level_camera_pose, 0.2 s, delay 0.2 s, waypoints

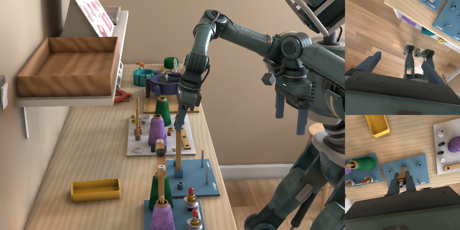R 16 633 1536, -26 96 -2, -7 0 100, 15. L 313 529 1299, 0 100 0, -27 0 96, 110. Base. Camera 830, 0 36 93, 100 0 0
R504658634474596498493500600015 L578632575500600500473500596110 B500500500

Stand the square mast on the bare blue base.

R504662634475597498493500600009 B500499500
